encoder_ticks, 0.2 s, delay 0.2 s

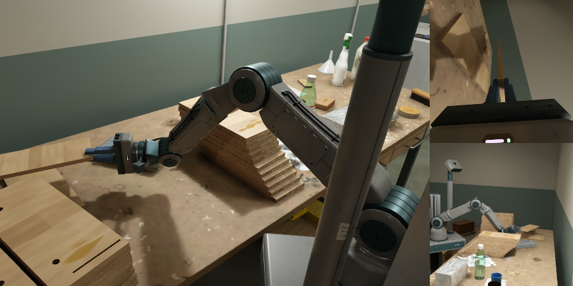R joints -54 55 7 87 -51 -58 114, 330 709 113, -16 99 -3, 0 3 100, 12. Torso joints 441. Camera -484 320 655, 86 4 -50, 7 -100 4
1439,2679,2125,3043,1469,1388,3346,12,441

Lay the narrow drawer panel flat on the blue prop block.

1446,2673,2130,3068,1498,1369,3321,0,441
